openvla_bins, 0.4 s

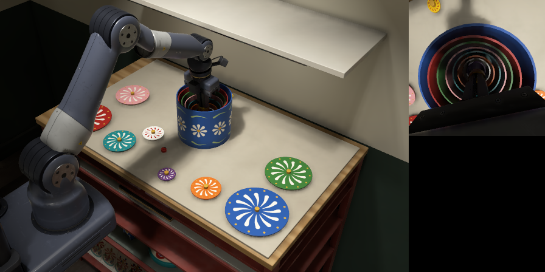R -2 -102 1559, 7 72 69, 75 42 -52, 6. Base. Camera 1038, 0 -77 -64

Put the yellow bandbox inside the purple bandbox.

129 134 136 129 128 129 20 128 128 128
